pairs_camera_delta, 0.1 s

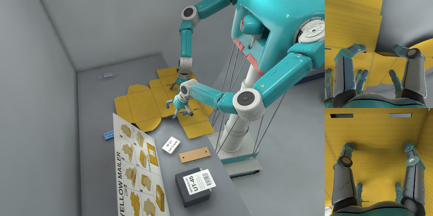R 121 -100 1244, -3 69 72, 88 36 -31, 126, tips 0 -73 123, 73 0 123, 0 73 123, -73 0 123. L 75 12 1090, -24 50 83, -30 78 -55, 80, tips 0 47 123, 46 0 123, 0 -46 123, -46 0 123. Base. Camera 891, -6 -66 -75

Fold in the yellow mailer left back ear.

R: position x=-1 y=+4 z=+5 rotation rx=-0.1 ry=+1.8 rz=-1.6 grip=-9 thumb thumb_x=+0 thumb_y=+3 thumb_z=+2 index index_x=-7 index_y=+0 index_z=+3 middle middle_x=+0 middle_y=-1 middle_z=+0 ring ring_x=+0 ring_y=+0 ring_z=-1 | L: position x=+0 y=-3 z=+6 rotation rx=-8.1 ry=+8.3 rz=+3.7 grip=-1 thumb thumb_x=+0 thumb_y=-1 thumb_z=+0 index index_x=+0 index_y=+0 index_z=+0 middle middle_x=+0 middle_y=+0 middle_z=+0 ring ring_x=+0 ring_y=+0 ring_z=+0 | base forward=+0 left=+0 turn_left=+0.0
